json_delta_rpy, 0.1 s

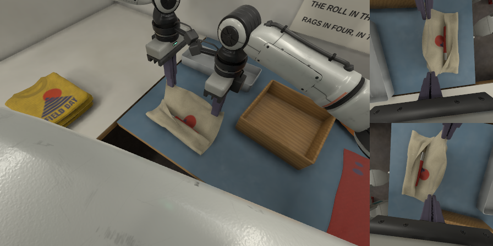R 459 50 84, 0 0 -100, 98 -21 0, 2. L 511 228 97, 0 0 -100, -98 22 0, 2. Base. Head 22 58. Camera 134 26 509, 49 20 -85, 37 -93 0

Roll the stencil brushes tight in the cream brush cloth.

{"right": {"grip": 0.03}, "left": {"grip": 0.03}}
